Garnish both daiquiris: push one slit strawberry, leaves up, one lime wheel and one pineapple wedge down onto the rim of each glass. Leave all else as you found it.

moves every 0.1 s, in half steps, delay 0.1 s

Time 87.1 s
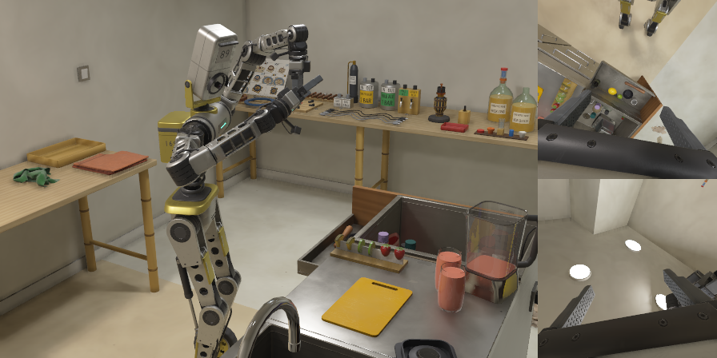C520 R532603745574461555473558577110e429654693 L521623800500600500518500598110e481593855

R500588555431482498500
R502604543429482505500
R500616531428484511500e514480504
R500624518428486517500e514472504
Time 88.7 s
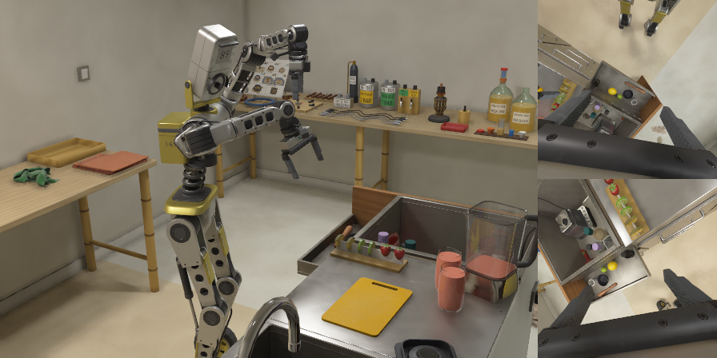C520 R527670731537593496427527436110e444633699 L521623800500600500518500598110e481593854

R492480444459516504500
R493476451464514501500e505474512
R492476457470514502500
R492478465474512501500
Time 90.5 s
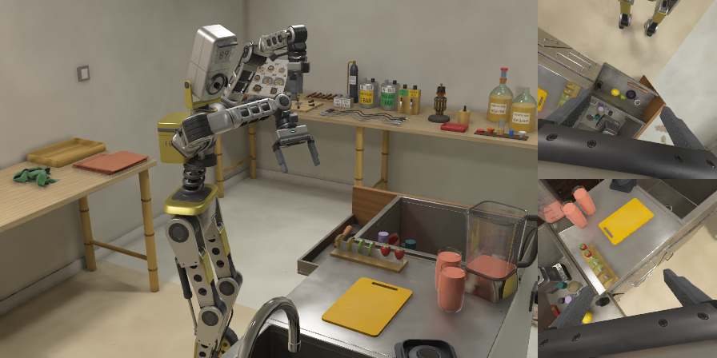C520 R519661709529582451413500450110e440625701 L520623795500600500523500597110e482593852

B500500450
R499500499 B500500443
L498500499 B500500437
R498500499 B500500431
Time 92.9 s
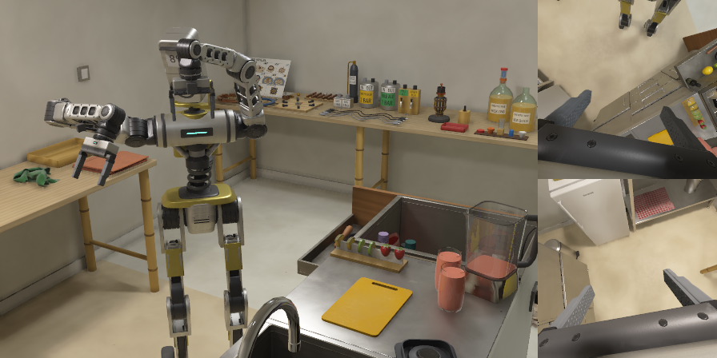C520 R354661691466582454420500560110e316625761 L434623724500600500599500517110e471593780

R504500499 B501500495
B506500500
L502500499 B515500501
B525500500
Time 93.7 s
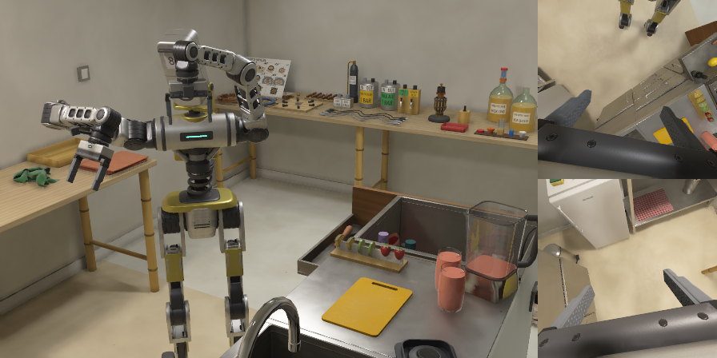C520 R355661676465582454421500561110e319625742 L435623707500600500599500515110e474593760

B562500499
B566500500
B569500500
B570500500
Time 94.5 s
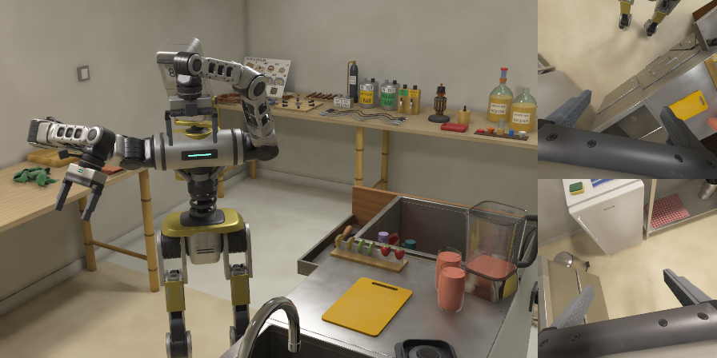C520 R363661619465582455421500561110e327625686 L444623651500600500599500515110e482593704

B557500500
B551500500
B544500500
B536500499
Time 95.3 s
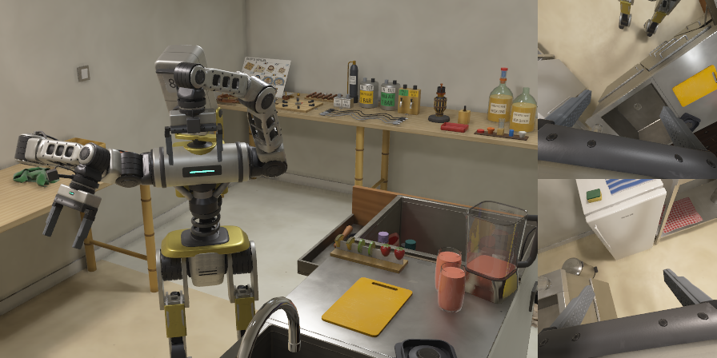C520 R369662585465582455421500561110e332625656 L449623617500600500599500515110e487593673

B499500508
B500500515
B500500522
B501500528
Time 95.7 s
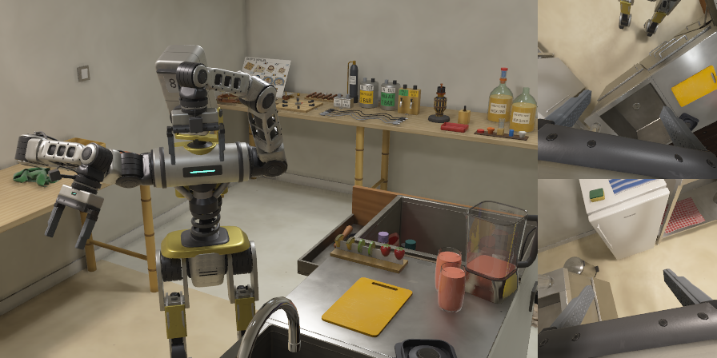C520 R372661584466582454419500559110e335625652 L452623618500600500598500518110e489593675

R502500499 B500500534
L503500501 B500500541
B500500547
B501500552
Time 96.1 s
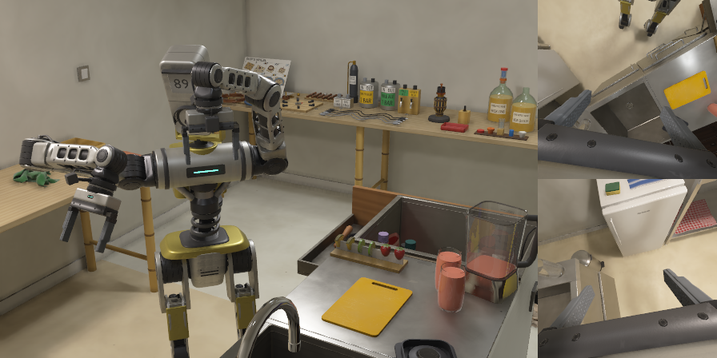C520 R387661577472582450413500550110e343625640 L463623620500600500596500529110e494593681

B500500557
B500500563
R502498500500498500500 B500500567
B500500571
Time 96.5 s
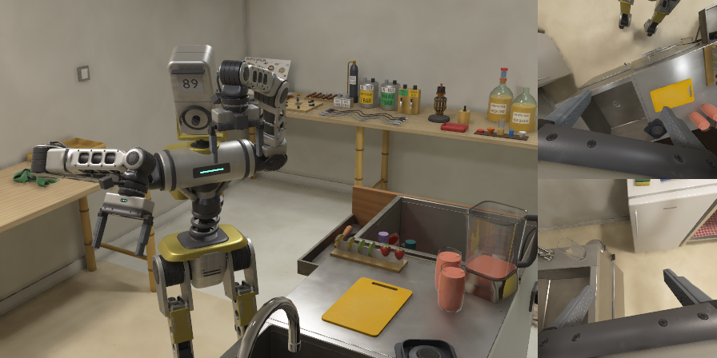C520 R413661570481582446406500534110e359625623 L480623625500600500589500545110e499593692

B500500575
B500500579
B500500581
L502500500 B500500583
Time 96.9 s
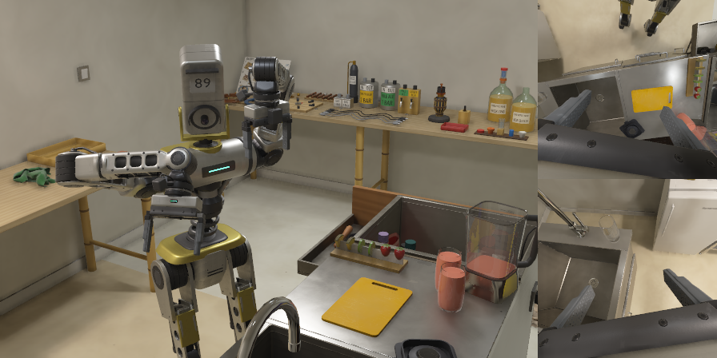C520 R447661568494582443401500511110e383625608 L499623636500600500577500564110e504593706

B500500584
B500500586
B500500587
B500500587
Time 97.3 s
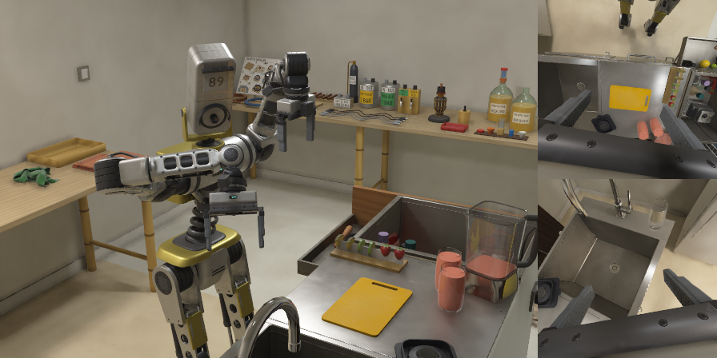C520 R484661574508582443401500486110e413625597 L518623654500600500559500581110e505593723

B500500586
B500500585
B500500584
B500500582
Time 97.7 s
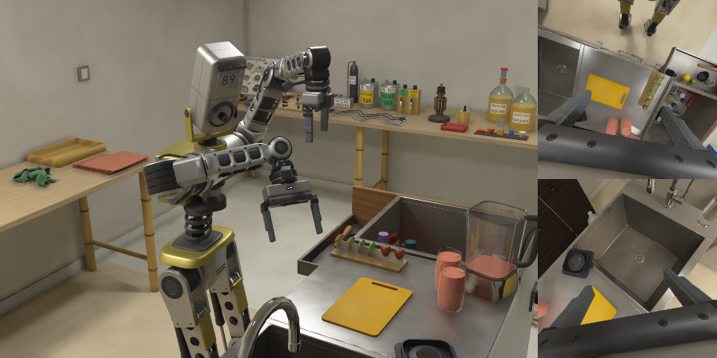C520 R519661590522582447408500461110e444625594 L532623676500600500536500593110e501593739

B500500579
B500500576
B500500572
B500500569
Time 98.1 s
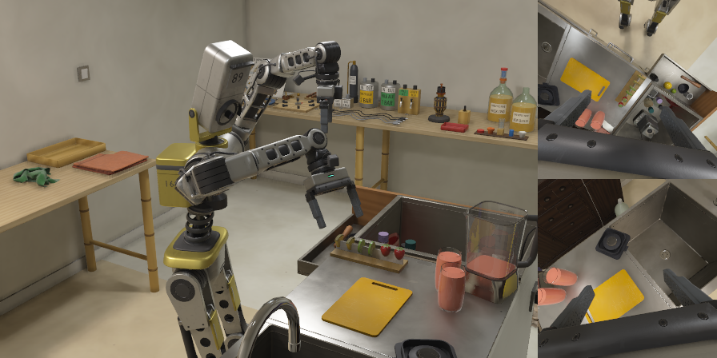C520 R546661612534582454419500441110e472625598 L539623698500600500514500599110e495593752

B500500564
B500500559
L499500498 B500500554
B500500549
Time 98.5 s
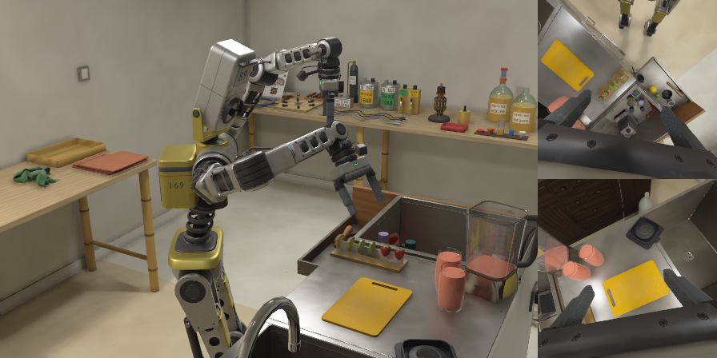C520 R564661634542582461431500427110e492625606 L541623717500600500495500600110e488593762

R499500498 B500500543
B500500537
B500500530
B500500524
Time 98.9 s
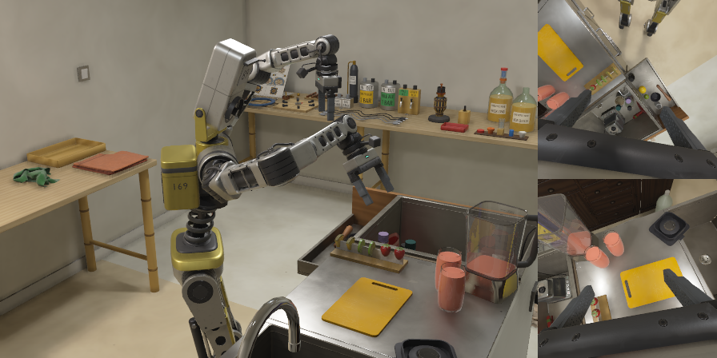C520 R573661648546582466440500420110e502625611 L540623728500600500484500599110e484593766

R499500498 L499500498 B500500517
R499500496500502500500 B500500511
hold
hold
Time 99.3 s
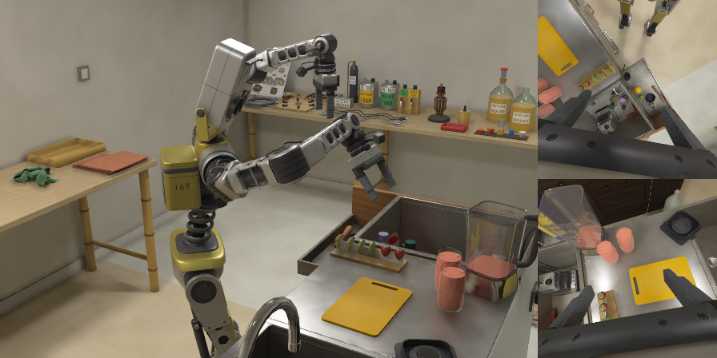C520 R576661655547582468444500417110e508625615 L539623734500600500478500598110e481593768

hold
E504509
E514528
E522545
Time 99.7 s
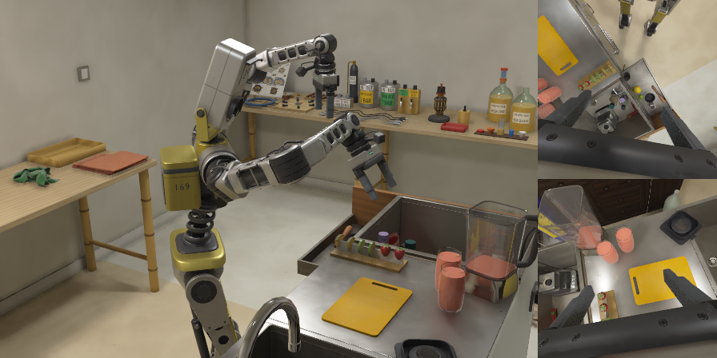C520 R576661655547582468444500417110e508625615 L539623733500600500478500598110e481593768

E523547
hold
hold
hold
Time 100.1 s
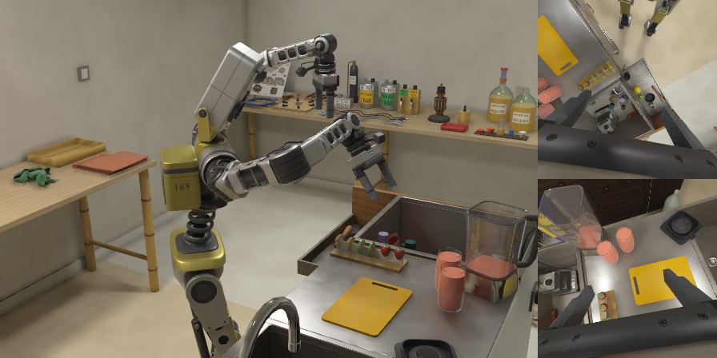C520 R576661655547582468444500417110e508625615 L539623734500600500478500598110e481593768

hold
hold
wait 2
R504506507
R510512516
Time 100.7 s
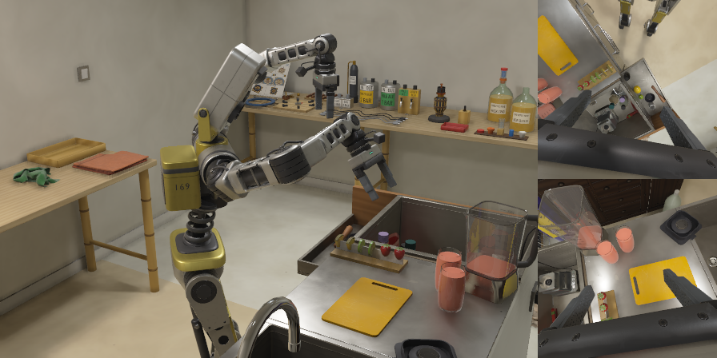C520 R576662656547582468444500417110e509625615 L539623733500600500478500598110e481593768

R520522528
R529534541500498500460
R538548555500496500460
R544558564500496500460
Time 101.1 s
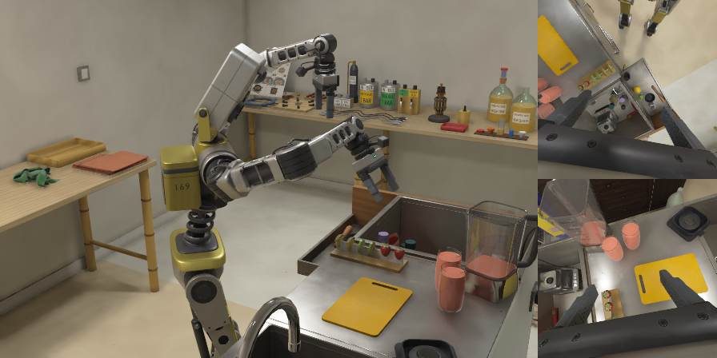C520 R581667662548582468444500417084e513624619 L539623734500600500478500598110e481593768

R545568568500498500472
R543574569500498500500
R542580563500496498500e546520562
R538586555
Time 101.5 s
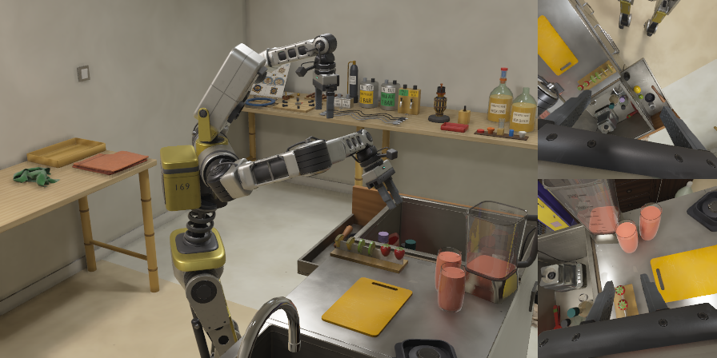C520 R591684678548582469446499416042e526628636 L539623734500600500478500598110e481593768

R530590545500496500500
R521592534
R514582519
R508568511502498498500
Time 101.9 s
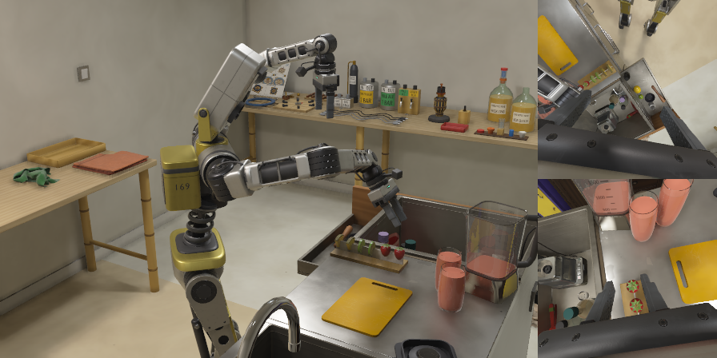C520 R596703686548582469448499415042e533636645 L539623734500600500478500598110e481593768

R503548504
R500530500
R500514500
hold
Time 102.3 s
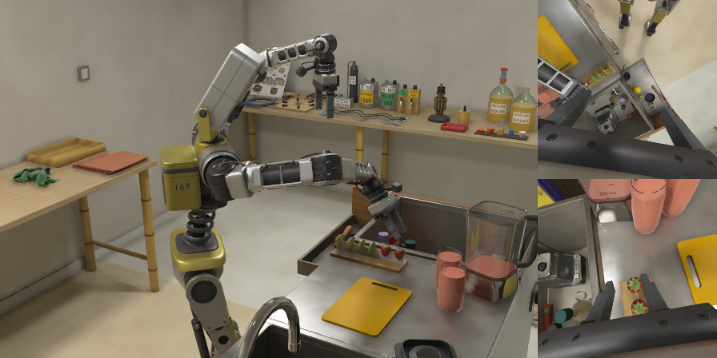C520 R596710686549582470448500414042e534640645 L539623733500600500478500598110e481593768

hold
hold
R499504494500502500500
R498512488
R499530486500502502500
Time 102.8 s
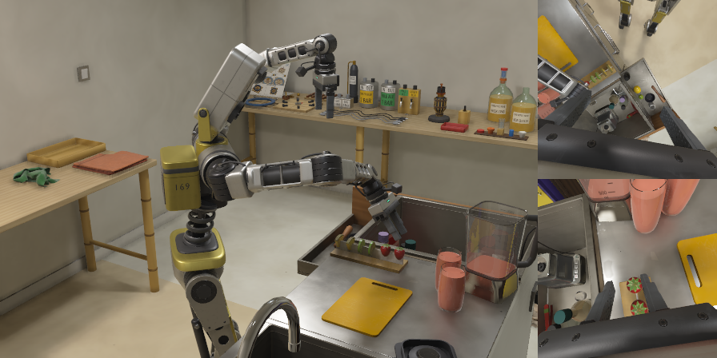C520 R596711686549582470448500415042e534640645 L539623734500600500478500598110e481593768

R500546490500502502500e506516507 L500500500
R499556494
R500554500
R500542500
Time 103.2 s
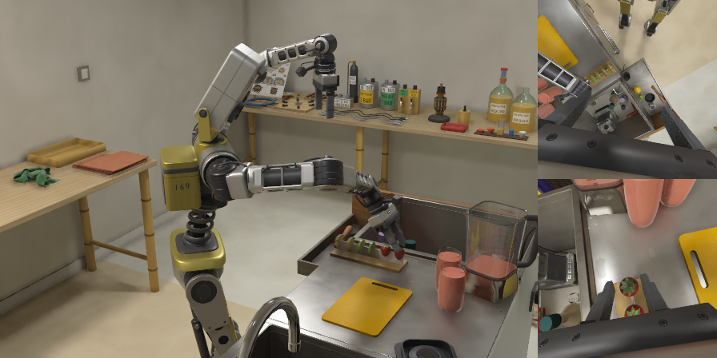C520 R596722684548582469447500415042e535645646 L539623734500600500478500598110e481593768

R500526500500500498497
R500510500500500498496
R498502500500500500497
R500500500
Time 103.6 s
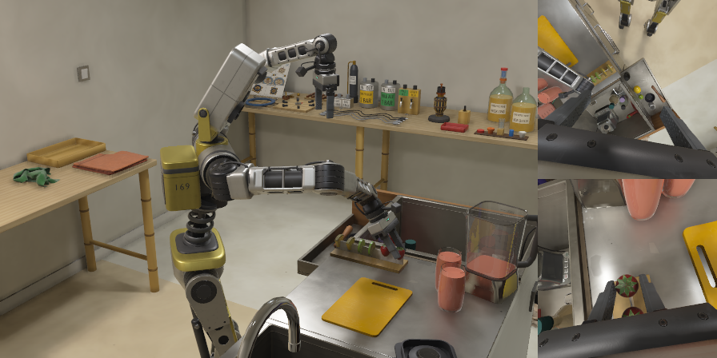C520 R596726684549582469447500415036e535647647 L539623734500600500478500598110e481593768

R500500500500500500497
hold
R500500500500500500497
hold
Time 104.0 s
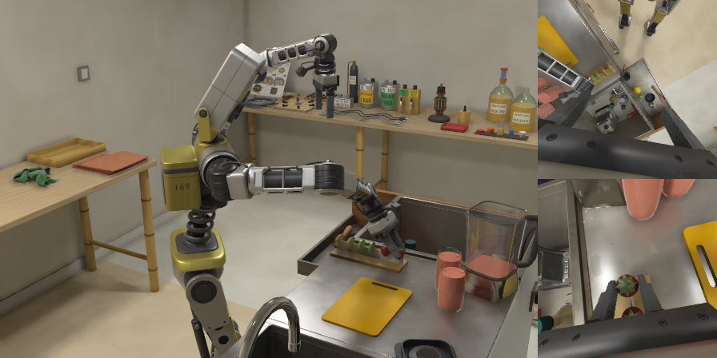C520 R596726684549582469447500415032e535647647 L539623734500600500478500598110e481593768

R500498500
R500488500
R500474500500498500497
R503450493500492500508
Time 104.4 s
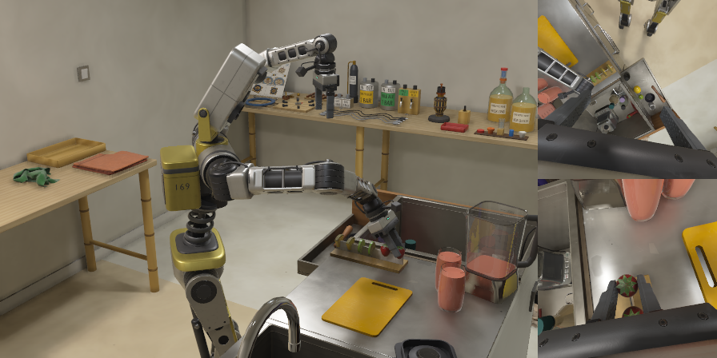C520 R596723684549582470447500415030e535646646 L539623734500600500478500598110e481593768

R507432484500486500500
R515424464500476500500
R521428443500466500500
R528436427500460502500e450474416
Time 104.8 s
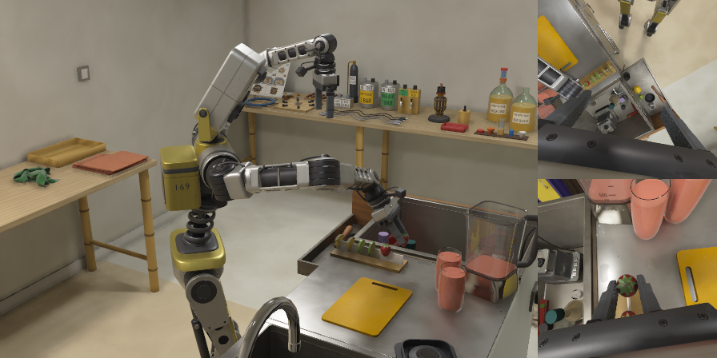C520 R599708677553582478462500407031e529639634 L539623734500600500478500598110e481593768

R530446420500458502500
R534454417500456500500
R533460415500454498500
R535464413500454498500
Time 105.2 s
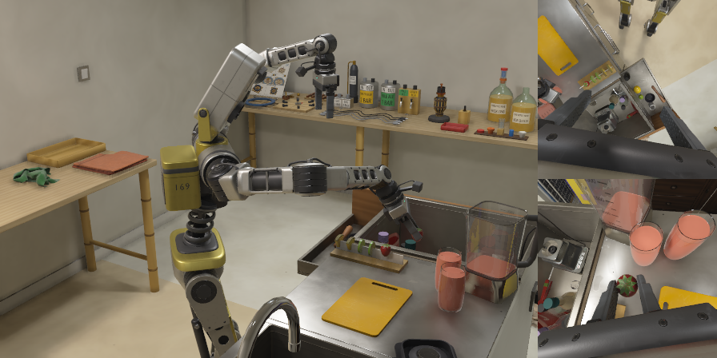C520 R606698660557582496493500400031e519639618 L539623734500600500478500598110e481593768

R535470411500456500500
R535474411498458500500
R533480413498462498500
R529490424500468498500
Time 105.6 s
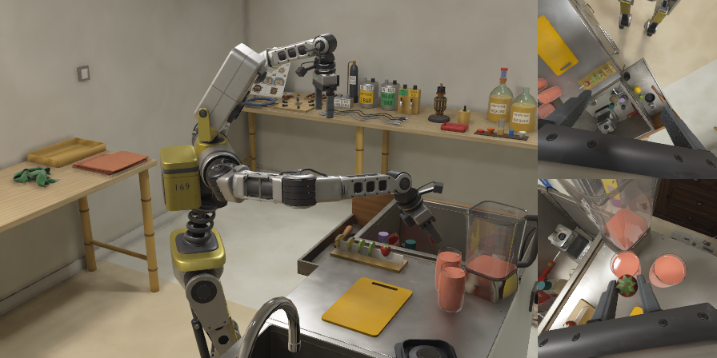C520 R614692641556582513523500403031e514643613 L539623734500600500478500598110e481593768

R523500442500476500500
R512512469498486500500
R504520491
R500516500
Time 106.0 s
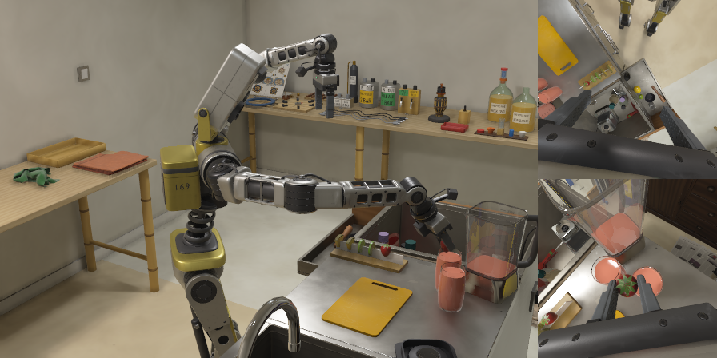C520 R617693633554582520534501406031e516645613 L539623734500600500478500598110e481593768

hold
hold
hold
R504504499
R508512498
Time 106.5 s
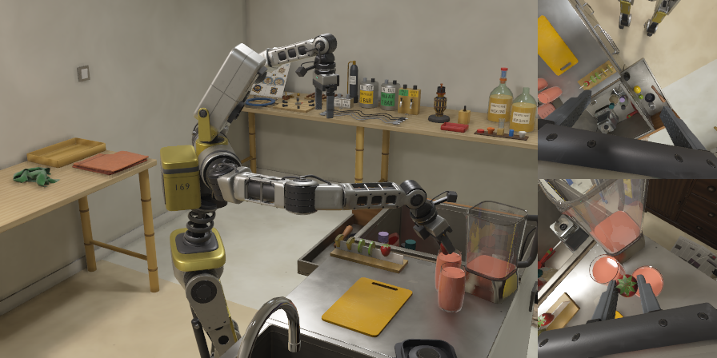C520 R617695633554582519534500406031e516646614 L539623734500600500478500598110e481593768

R508528498
R504538499
R500532500
R500522500
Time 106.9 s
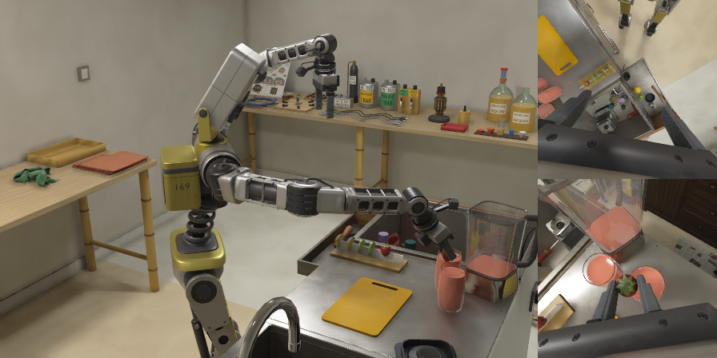C520 R618701633554582519534500406031e517649614 L539623734500600500478500598110e481593768

R500510500
hold
hold
hold
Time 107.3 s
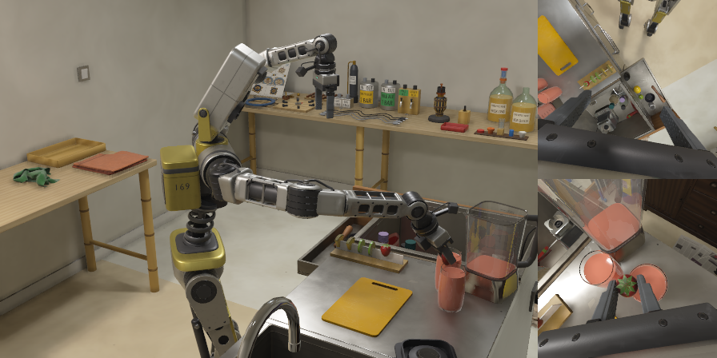C520 R618703633554582519534500406031e517649614 L539623734500600500478500598110e481593768

R500506500
R500512500e500496502
R500516500
R500514500
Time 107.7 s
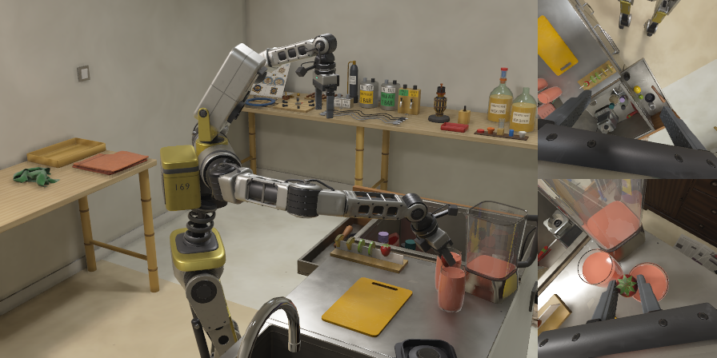C520 R618705633554582519534500406031e517649615 L539623734500600500478500598110e481593768

R500512500
R500506500500498500510
R500504500500498500508
R500502500500500500500
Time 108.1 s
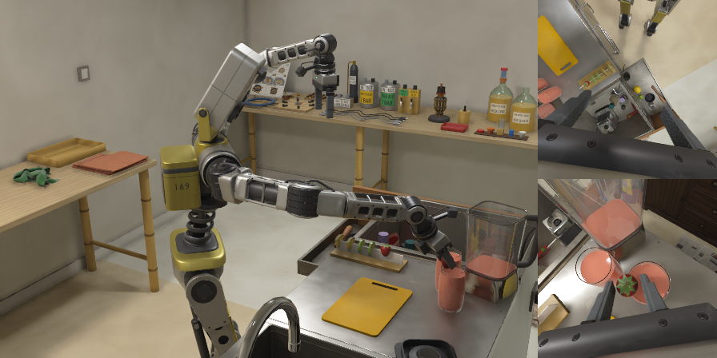C520 R618706633554582520534500406041e518649615 L539623734500600500478500598110e481593768

hold
R500496500
R500488500
R500476500
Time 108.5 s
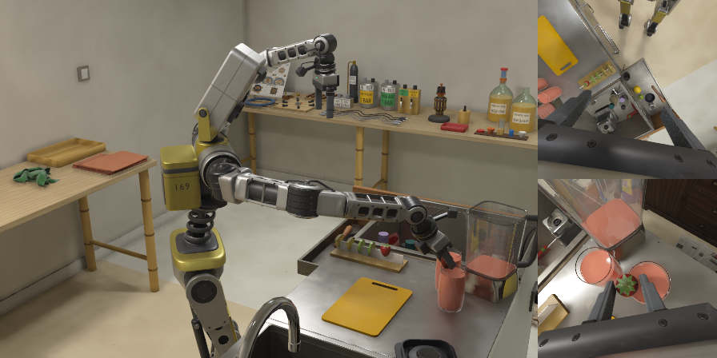C520 R618705633554582520534500406039e517649615 L539623734500600500478500598110e481593768

R498462502500502500500
R496454509500506500500
R484462532500512500500
R472476553500520500503
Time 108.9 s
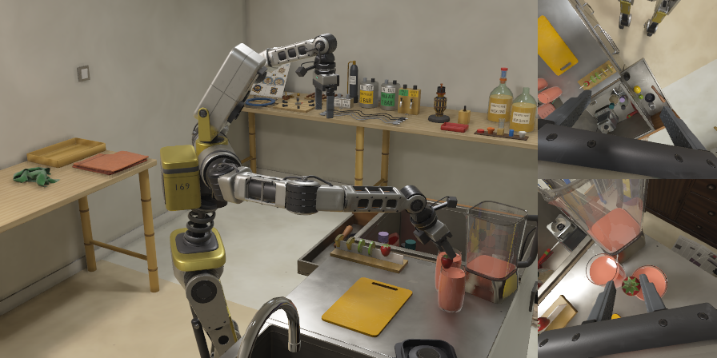C520 R616697636555582517530500405039e516645613 L539623734500600500478500598110e481593768

R462490571500528500500
R456500583500534500500
R455510587500538500500
R455514587500540500500
